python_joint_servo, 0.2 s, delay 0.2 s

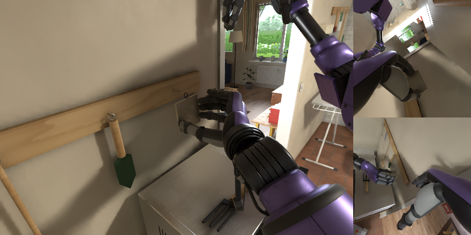R joints 155 41 -94 104 -67 99 -116, 509 -240 503, 0 0 -100, 100 0 0, 168, tips 26 -19 216, 37 182 218, 7 183 219, -22 184 213, -49 181 180. L joints 63 33 -51 108 107 -34 -116, 763 -63 216, 71 -70 -7, 70 72 -3, 80, tips 25 -29 218, 37 -133 219, 7 -138 219, -21 -130 213, -48 -155 191. Torso joints 638. Camera 792 539 501, 5 -91 -42, -100 -2 -9
right.servo_j([2.700, 0.724, -1.638, 1.814, -1.176, 1.722, -2.032])
right.gripper.move(0.168)
right.move_thumb(0.026, -0.019, 0.216)
right.move_index(0.037, 0.182, 0.218)
right.move_middle(0.007, 0.183, 0.219)
right.move_ring(-0.022, 0.184, 0.213)
right.move_little(-0.049, 0.181, 0.180)
left.servo_j([1.104, 0.581, -0.896, 1.888, 1.870, -0.598, -2.031])
left.gripper.move(0.080)
left.move_thumb(0.025, -0.029, 0.218)
left.move_index(0.037, -0.133, 0.219)
left.move_middle(0.007, -0.138, 0.219)
left.move_ring(-0.021, -0.130, 0.213)
left.move_little(-0.048, -0.155, 0.191)
torso.move(0.638)

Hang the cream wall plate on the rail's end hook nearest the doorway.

right.servo_j([2.700, 0.723, -1.638, 1.814, -1.175, 1.722, -2.032])
left.servo_j([1.073, 0.539, -0.862, 1.853, 1.884, -0.599, -2.144])
left.gripper.move(0.066)
left.move_thumb(0.028, -0.056, 0.213)
left.move_index(0.037, -0.117, 0.217)
left.move_middle(0.007, -0.130, 0.217)
left.move_little(-0.048, -0.156, 0.191)
